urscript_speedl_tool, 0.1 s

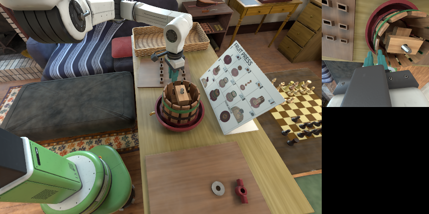R 53 499 528, 0 100 -1, 43 -1 -90, 16. Base. Camera 705, -1 82 57, 100 1 0

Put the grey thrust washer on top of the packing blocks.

speedl(in_tool([-0.006, 0.077, -0.144, 0.00, 0.00, 0.04]), a=5)
rq_move(102)
set_base([0.000, 0.000, 0.00])
